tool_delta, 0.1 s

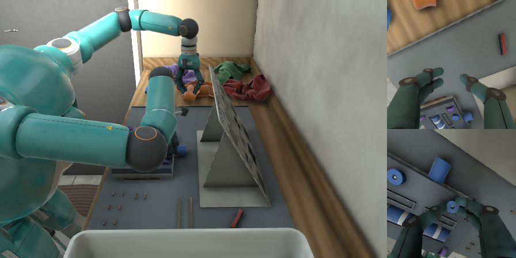R -90 544 841, 0 100 -1, 55 -1 -83, 15, tips 0 -16 145, 12 15 146, -12 16 146. L -17 473 1167, 0 100 -1, 90 -1 -43, 30, tips 0 24 145, 12 -23 146, -12 -22 146. Base. Camera 606, 0 49 87, 100 0 0

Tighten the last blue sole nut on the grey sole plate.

R500500499500500534486t500512495i500491497m500491497 L500500500500500500501t500499500i500500500m500501500 B500500500
